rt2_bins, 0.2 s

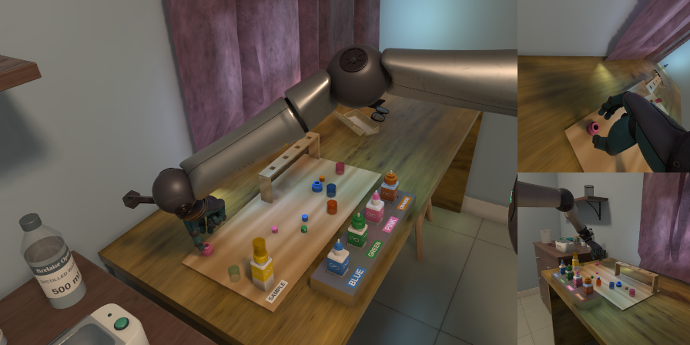R 687 218 58, 0 -1 -100, 49 -87 0, 37, tips 15 21 124, 24 73 125, 6 73 126, -10 40 66, -21 39 60. Base. Camera 157 647 635, 54 -65 -54, -81 -59 -9

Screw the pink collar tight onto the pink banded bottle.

0 128 127 124 129 127 128 155 128 128 128 128 128 128 128 128 128 128 128 128 128 128 128 128 128 128
